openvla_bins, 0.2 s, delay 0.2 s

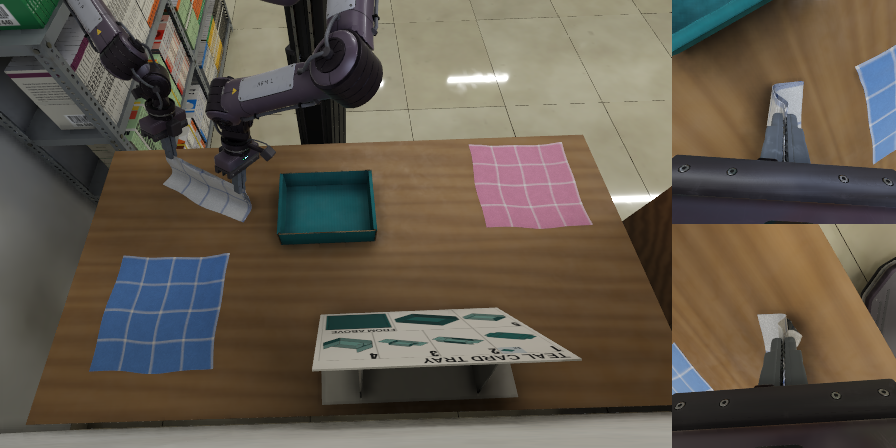R -459 -197 1012, -14 68 72, 49 -58 65, 2. L -252 -95 951, -14 69 71, -48 58 -66, 2. Base. Camera 871, -2 -47 -88

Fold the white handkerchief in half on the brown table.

131 127 139 118 123 130 0 131 127 139 120 123 131 3 128 128 128
